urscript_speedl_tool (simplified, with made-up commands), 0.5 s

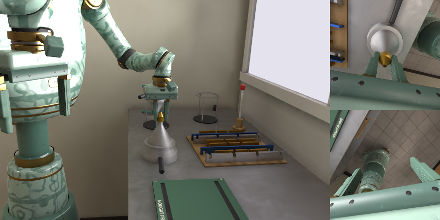R -227 166 499, 0 100 0, -51 0 -86, 110. L -5 318 994, 0 100 0, -99 0 -17, 27. Base. Camera 473, 1 28 96, 100 -3 0

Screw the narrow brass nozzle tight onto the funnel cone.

right: speedl(in_tool([0.000, 0.000, 0.000, 0.00, 0.00, 0.00]), a=5)
right: rq_move(0)
left: speedl(in_tool([-0.001, 0.001, 0.000, 0.01, 0.00, 0.10]), a=5)
left: rq_move(159)
set_base([0.000, 0.000, 0.000])
